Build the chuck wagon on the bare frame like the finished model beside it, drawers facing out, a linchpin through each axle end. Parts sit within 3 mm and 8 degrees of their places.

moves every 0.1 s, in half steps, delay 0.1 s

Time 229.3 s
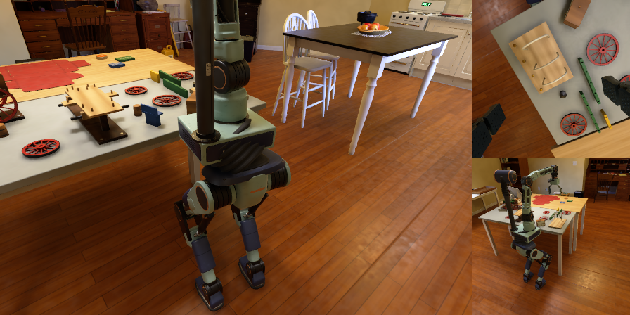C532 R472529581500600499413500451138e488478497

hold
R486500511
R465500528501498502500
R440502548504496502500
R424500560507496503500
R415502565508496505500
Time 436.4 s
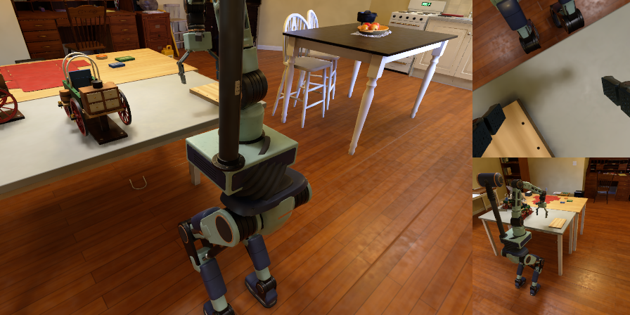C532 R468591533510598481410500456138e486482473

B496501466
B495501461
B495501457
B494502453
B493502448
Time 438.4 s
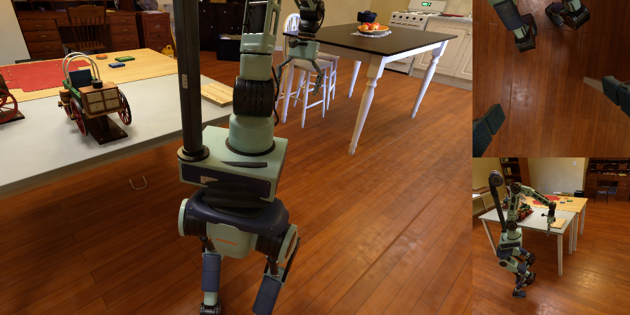C532 R561591512489598482414500551138e520482463

B489503415
B490503417
B490504416
B489504417
B489503418
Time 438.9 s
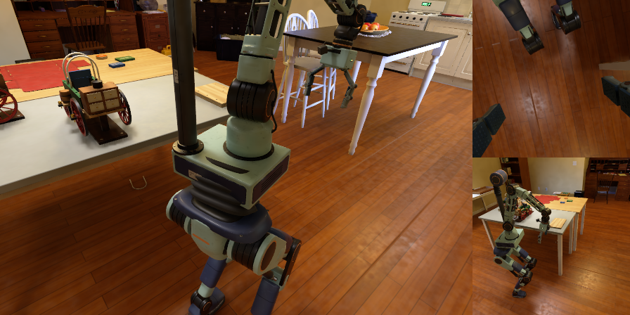C532 R581591487484598486435500576138e527482454

B490502421
B491503425
B491503426
B491503428
B491502431
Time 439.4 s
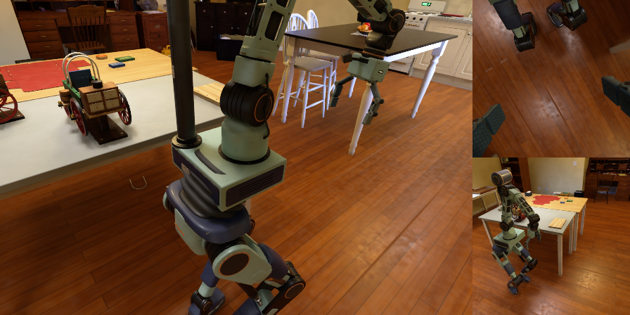C532 R592591459480598491460500592138e530482443

B491502436
B492502438
B493502442
B493502446
B494502451
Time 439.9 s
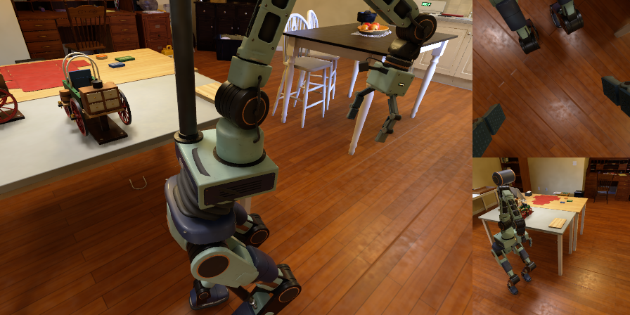C532 R595591436479598496481500598138e531482434

B494501456
B495501460
B495501464
B496501468
B497501473
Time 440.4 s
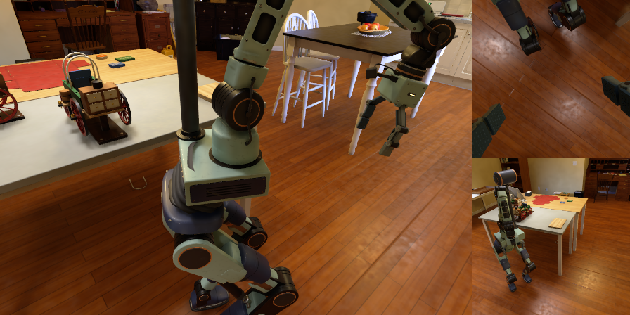C532 R593591418479598500499500600138e530482428

B497501478
B498501484
B499500490
B499500494
hold
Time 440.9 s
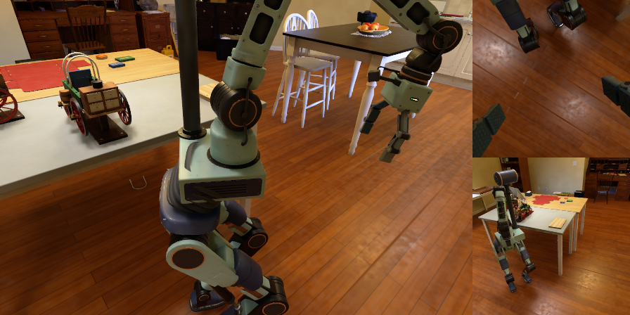C532 R592591412479598501505500600138e529482425

hold
hold
hold
R499476494497518502500
R500452484493536504500
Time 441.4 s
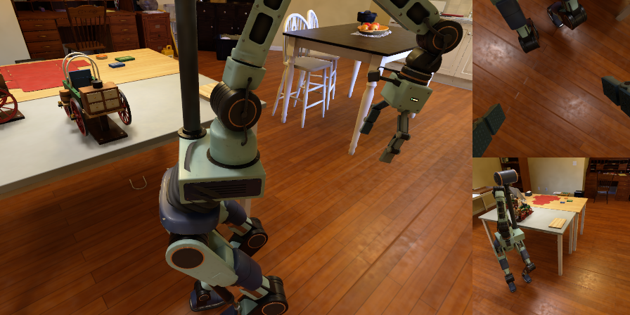C532 R591591412478598501507501600138e529482425

R501436462490552503500
R500436442489562504500
R494444424487568505500
R492458416485566507500
R488466409485568509500
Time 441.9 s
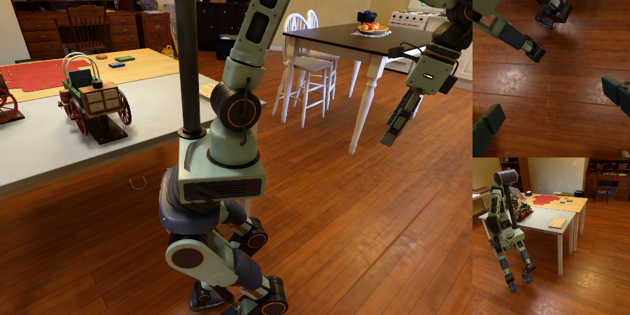C532 R591575397476597503558512581138e527481422

R483474410485566509500
R480482412484566508500
R474484411482566509500
R468488412480566510500
R463492415480566510500
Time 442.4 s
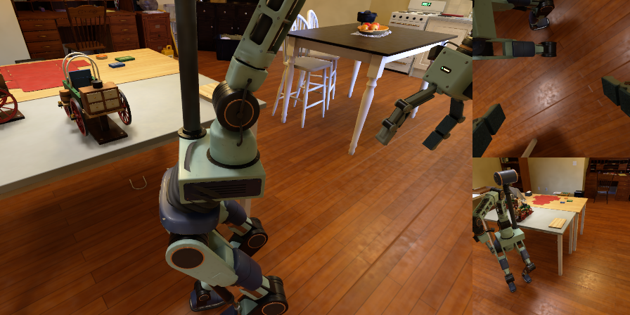C532 R586568372471595505592527527138e535484419

R460494419479564508500
R456496419479566508500
R453496421480564510500e534518487
R448500422478564511500
R443502425478564511500
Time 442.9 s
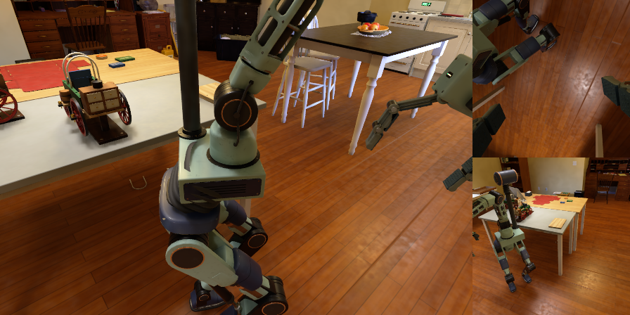C532 R574567350466594507587534463138e543488414

R437502426477564509500
R438504432477560509500
R443508443480554510500
R455514457484540508500
R472514473490526506500
